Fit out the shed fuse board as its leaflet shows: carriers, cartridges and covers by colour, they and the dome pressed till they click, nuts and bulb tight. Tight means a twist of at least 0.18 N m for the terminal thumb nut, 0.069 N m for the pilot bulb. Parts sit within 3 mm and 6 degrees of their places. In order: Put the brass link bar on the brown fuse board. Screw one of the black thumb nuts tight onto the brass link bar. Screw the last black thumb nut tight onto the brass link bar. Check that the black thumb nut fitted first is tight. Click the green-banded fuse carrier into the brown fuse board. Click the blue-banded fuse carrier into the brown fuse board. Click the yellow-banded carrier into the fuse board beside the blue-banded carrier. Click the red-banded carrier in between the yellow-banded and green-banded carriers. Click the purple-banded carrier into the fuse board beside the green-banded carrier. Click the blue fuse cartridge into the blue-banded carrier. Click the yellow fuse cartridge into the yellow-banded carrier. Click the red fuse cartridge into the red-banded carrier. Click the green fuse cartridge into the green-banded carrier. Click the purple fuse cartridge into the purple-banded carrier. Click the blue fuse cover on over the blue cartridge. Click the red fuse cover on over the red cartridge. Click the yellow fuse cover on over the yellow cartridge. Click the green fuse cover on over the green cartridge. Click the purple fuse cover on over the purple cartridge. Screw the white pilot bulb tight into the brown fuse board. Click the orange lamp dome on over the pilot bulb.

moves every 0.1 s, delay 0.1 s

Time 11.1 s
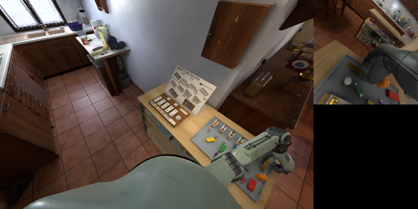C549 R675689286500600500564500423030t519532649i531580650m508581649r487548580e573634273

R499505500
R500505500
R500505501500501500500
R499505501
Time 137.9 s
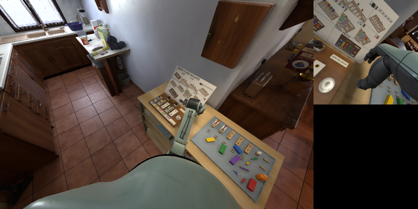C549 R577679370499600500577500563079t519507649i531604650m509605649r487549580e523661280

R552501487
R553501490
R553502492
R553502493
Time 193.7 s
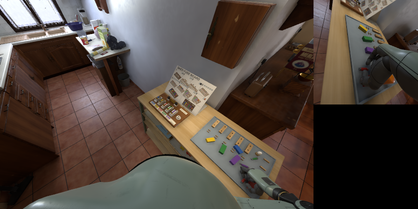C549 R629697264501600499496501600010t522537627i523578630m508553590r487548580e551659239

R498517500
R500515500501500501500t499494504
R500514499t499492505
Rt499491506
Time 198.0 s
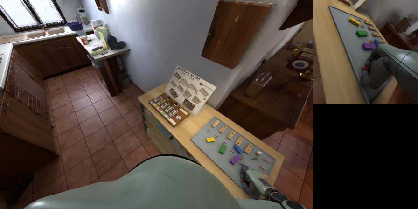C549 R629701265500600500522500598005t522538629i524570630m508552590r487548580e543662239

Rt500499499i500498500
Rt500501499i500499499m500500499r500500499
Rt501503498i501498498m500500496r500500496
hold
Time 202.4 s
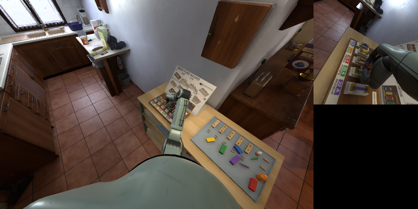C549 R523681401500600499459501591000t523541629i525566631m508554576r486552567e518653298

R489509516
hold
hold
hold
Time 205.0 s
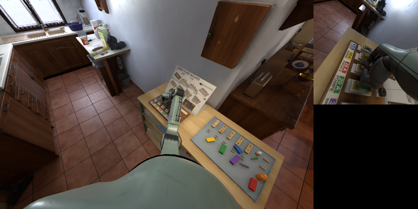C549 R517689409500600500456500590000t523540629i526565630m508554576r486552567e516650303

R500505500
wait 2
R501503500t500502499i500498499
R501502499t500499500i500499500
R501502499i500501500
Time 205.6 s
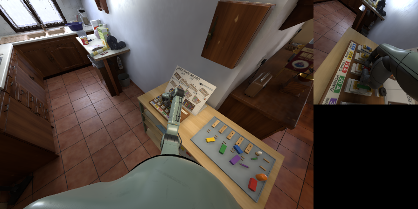C549 R518689409500600500456500590001t523540628i525566631m508554576r486552567e516650302

R501501498t500499500
R501498498t500499500i500501500
R501494499t500498500i500501500
R501487500t500496500i500503499
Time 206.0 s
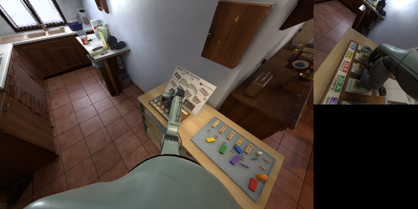C549 R518688408500600500456500590003t523538628i525568631m508554576r486552567e516650302

R502481499t500498500i500503499
R509475493500502500500i499504499m500499503r500499502
R518473486500503500500t500502500i499504500m500499507r501497507
R529483477500504501500m500498509r501497508
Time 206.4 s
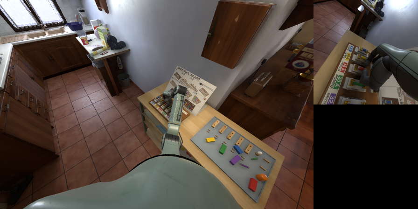C549 R522678405501600500458500591007t523537628i525573630m508553579r486551570e518650302

R538494470500506501500m500499508r501498508
R542501467499506500500m499500506r500499506
R542504466499506500500
R542505466499506500500m500501503
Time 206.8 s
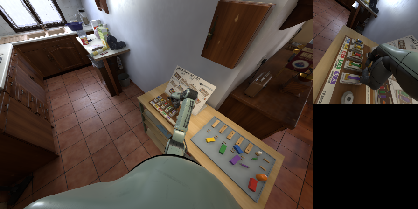C549 R539677391500600501467499594006t523538628i524574630m508552588r487548579e523655292

R542504466499506500500r500500501
R543504467499506500500
R543505467499506500500i499500500
R542504467499506500500
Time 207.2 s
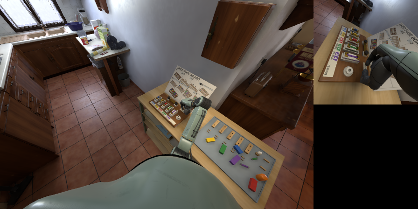C549 R558679377500600501476499597006t523538628i524574630m508553590r487548579e528659283

R542504466499506500500
R542504467499506499500
R542504467500506499500
R541503467500506500500
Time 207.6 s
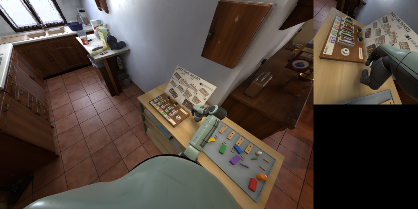C549 R577680362500600501485499599006t523538628i524574630m508553590r487548579e533660276

R541504467499506500500
R542504467499506499500
R542504467499506500500
R542503467499506500500
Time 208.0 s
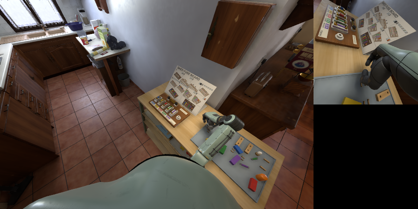C549 R595682347499600501494499600006t523538628i524574630m508553590r487548579e539660270

R542503467499506499500
R542503467500506499500
R542504467500506499500
R541503467499506500500
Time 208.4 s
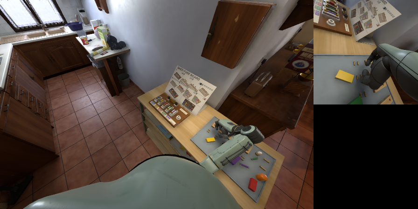C549 R614684333500600501503499600006t523538628i524574630m508553590r487548579e547658265

R541503467499506500500
R542504467500506499500
R542503467500506499500
R542503467499506499500
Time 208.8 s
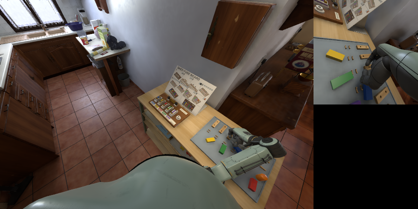C549 R632685318499600501512499599006t523538628i524574630m508553590r487548579e556653260

R541503467499506499500
R541503467500506499500
R542503467500506499500
R542504467500506499500
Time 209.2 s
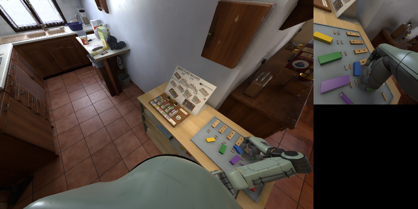C549 R651687303499600500521500598006t523538628i524574630m508553590r487548579e567646255

R540506469500506499500
R530510476499505499500
R519512485499503499500
R509508493500502499500
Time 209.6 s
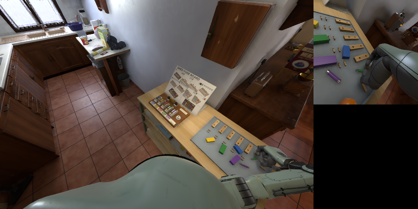C549 R664690293499600500527500596006t523538628i524574630m508553590r487548579e575639252

hold
hold
hold
hold
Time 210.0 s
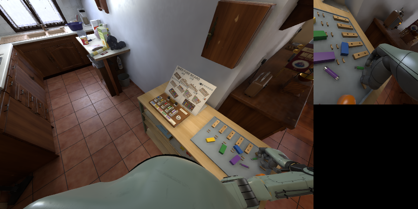C549 R665691292500600500529500596006t523538628i524574630m508553590r487548579e576638251

hold
Rt500496500i500504500
Rt500492501i499508500
Rt500490502i499510500
Rt500492501i499508500
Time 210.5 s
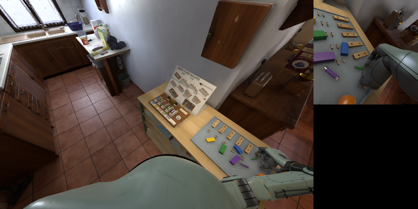C549 R665691292500600500529500596017t522531629i523581630m508553590r487548579e576638251

hold
Rt500498499
hold
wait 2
R498507501
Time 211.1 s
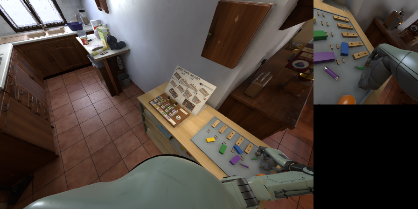C549 R665692292500600500529500596023t522527629i523586630m508553590r487548579e576638251

R495514502
R494518502
R496518501
R498515501
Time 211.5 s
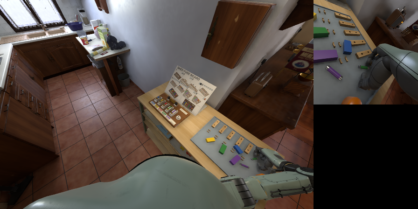C549 R663699293500600500528500596023t522527629i523586630m508553590r487548579e575640251

R499511500
hold
R500502500
hold
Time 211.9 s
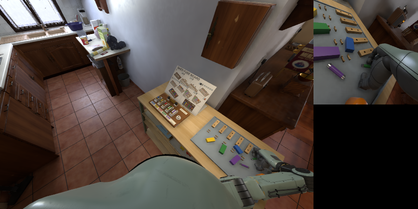C549 R663701293500600501529499596023t522527629i523586630m508552590r487548579e575640251

Rm499500500
Rt500502500i500499501
Rt500505500i500496501
hold
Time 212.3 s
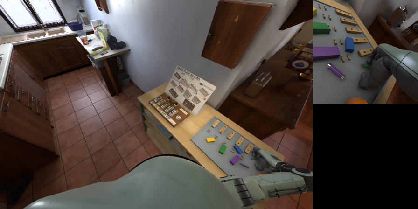C549 R663701293500600501528499596021t522528629i523585630m507552590r487548579e574640251

Ri500496501m501500500
Rt500502500i501495500
hold
Rt500502500i501495500
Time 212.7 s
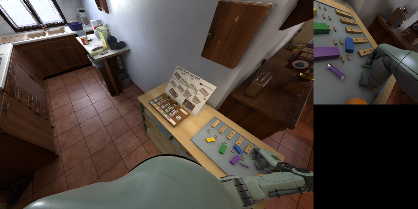C549 R663701293500600501528499596014t523532629i523579630m508552589r487548579e574640251

Rt500502500i500496501
Rt500503500i500496501
Rt500503500i500496501
Rt499503500i500496501
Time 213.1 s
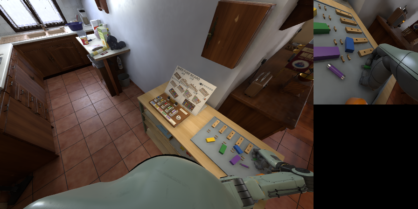C549 R663701293500600501528499596009t523535629i524574630m508552589r487548579e574640251

Rt500503500i501495500
Rt500503500i501495500
Rt500503500i500495500
Rt500503500i500496501
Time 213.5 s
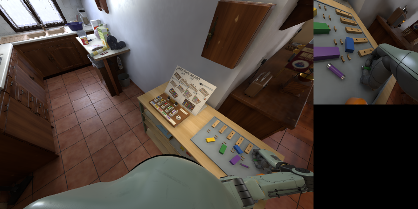C549 R663701293500600501528499596003t522539629i525569630m508552589r487548579e574640251

Rt500499500i500500501
Rt500501499i500499499m500500499r500500499
Rt500503498i500497498m500500496r500500496
hold
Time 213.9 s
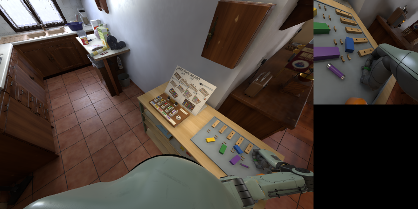C549 R663701293500600500528499596002t522539628i525568630m508552588r487548578e574640251

Rt501505499i501496499m500500496r500500496
Rm500500496r500500497
Rt500504499m500500496r500500497
Ri501496499m500500496r500500497
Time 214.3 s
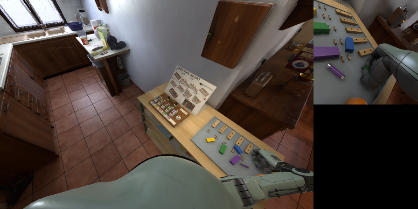C549 R663701293500600500529499596000t523541628i525567630m508552583r487548574e574640251

Rt500504499m500500496r500501497
R499497500m500500496r500501497
R499493500
R500488500t500505498i500495498m500501497r500501497
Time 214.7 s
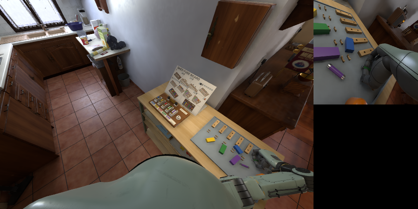C549 R663700293500600500529500596000t523541629i525567631m508552578r487549570e574640251

R498486501
R487484509500498500500
R475484520500496500500m500501499r500502499
R466489527499494500500
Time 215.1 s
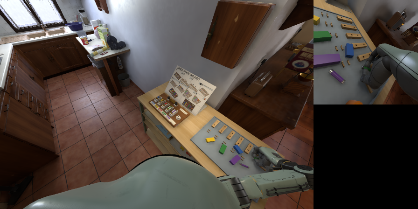C549 R658693297501600500526499597000t522541629i525566631m508554576r487551568e570644253

R460493531499493501500
R458496532500493501500
R459497532501493501500
R459497532500493501500
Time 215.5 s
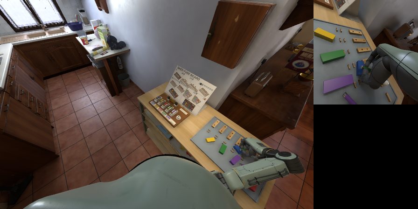C549 R640691310501600500516500599000t522541629i525566631m508554575r487552567e559652257

R459496532500493501500
R459497532500493501500
R458497532500493501500
R458497532501493501500
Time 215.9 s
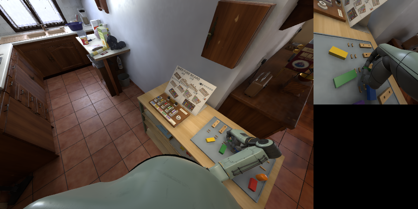C549 R622689324501600499505501600000t522541629i525566631m508554575r487552567e549657262

R459496531501493501500
R459496531500493501500
R459496532500494500500
R459497532500494500500
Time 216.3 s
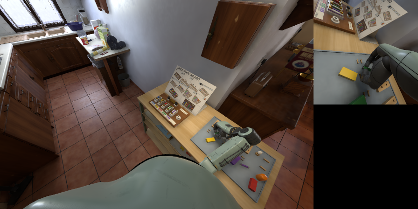C549 R603687338501600500495500600000t522541629i525566631m508554575r487552567e541660266

R459497531500493501500
R459496531501493501500
R460496532501493501500
R459496532501493501500
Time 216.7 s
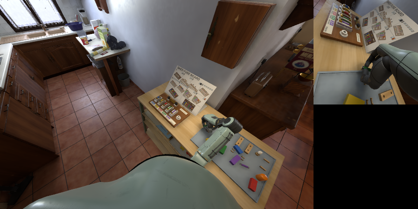C549 R585686352500600500485500599000t522541629i525566631m508554575r487552567e535661271

R459496532500493500500
R459496531500493500500
R460496531501493501500
R459496532501493501500
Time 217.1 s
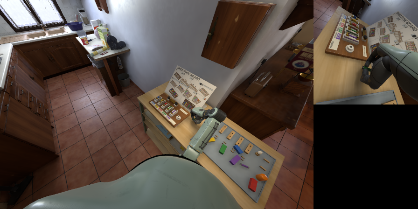C549 R567684366500600499474501597000t522541629i525566631m508554575r487552567e530661277

R459496532501494500500
R459496531501494500500
R459496531500493501500
R460496532500493501500
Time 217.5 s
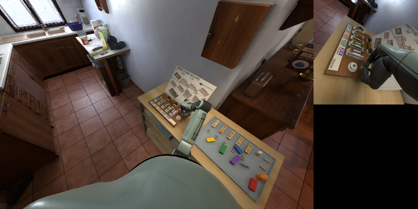C549 R549682380500600499465501593000t522541629i525566631m508554575r487552567e526658285

R460497531501493501500
R459497531501493500500t500504499i501494497
R461499530501494500500
R470504523501495500500
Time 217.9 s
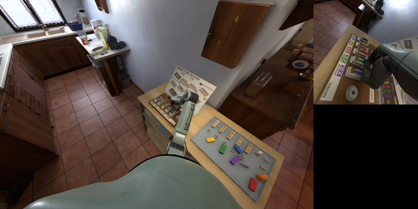C549 R531682394500600499455501589001t522540629i525566631m508554575r487552567e521655294

R481509514
R492507507501499501500
R498503502
hold
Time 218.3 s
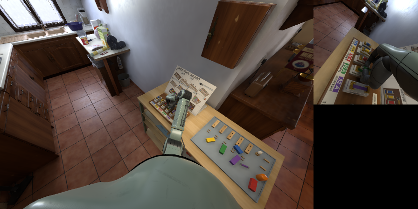C549 R526684398500600500453500588001t522540629i525566631m508554575r487552567e519654296

R500500499
hold
hold
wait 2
R500504500500499500500
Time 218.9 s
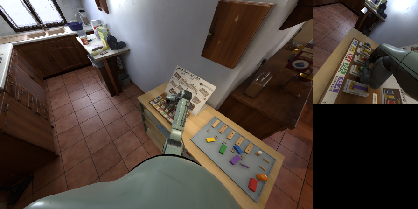C549 R526684398500600500453500588001t522540629i525566631m508554575r487552567e519654296

R500508500500498500500
R500508501
R500505502
R499503501
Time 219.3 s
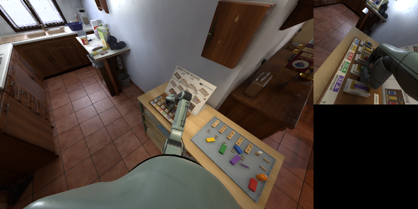C549 R526687399500600500451500587001t522540629i525566631m508554575r487552567e519654296

R498502498
R498502497
R499502497
R501502499
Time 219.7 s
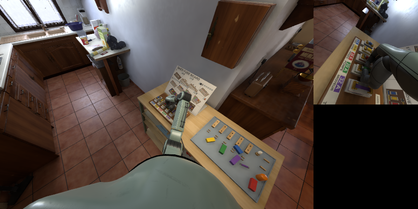C549 R525688398500600500451500587001t522540629i525566631m508554575r487552567e519655295

R503502500
R502501501
R500501502
R499502502
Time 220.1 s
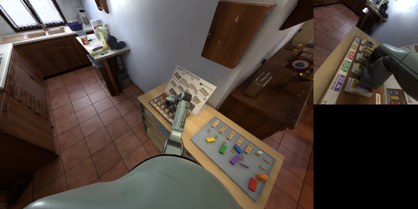C549 R526689398500600500451500587001t523540629i525565631m508554575r487552567e519654295

R499502502
R499504501
R500506501
hold
